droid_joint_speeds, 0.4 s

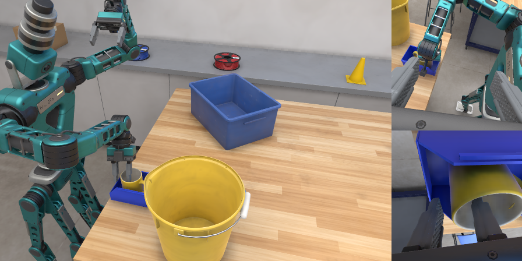R joints 98 18 -108 107 -94 98 -13, 398 -110 82, 10 -43 -90, 98 18 2, 38. L joints 95 60 -26 112 -41 91 -1, 264 170 496, 10 -84 -54, -99 -12 0, 94. Torso joints 262. Camera 829 -829 871, -17 80 -58, 98 22 1

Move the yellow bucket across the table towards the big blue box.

[0.24, -0.12, 0.19, -0.18, 0.34, 0.08, 0.01, 0.59, 0.00, 0.00, 0.00, 0.00, -0.01, 0.00, 0.00, 0.00, 0.002]
